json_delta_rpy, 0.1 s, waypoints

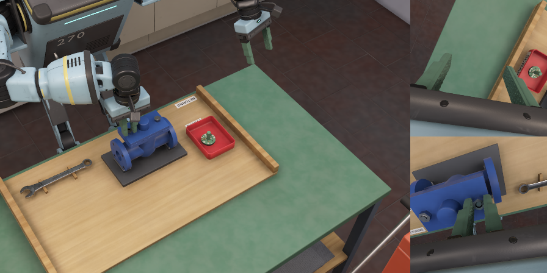R 533 -85 165, 1 -1 -100, -4 -100 1, 16. L 520 371 226, 38 11 -92, 26 -97 -1, 80. Base. Camera 1468 -558 1341, -52 41 -75, 57 82 5

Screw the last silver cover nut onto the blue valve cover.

{"right": {"position": {"x": -3.2, "y": 0.1, "z": 0.7}, "rotation": {"roll": 0.5, "pitch": 0.3, "yaw": -15.3}, "grip": 0.00}, "left": {"position": {"x": -1.2, "y": -0.9, "z": 0.9}}, "base": {"forward": 0.1, "left": 0.2, "turn_left": 0.0}}
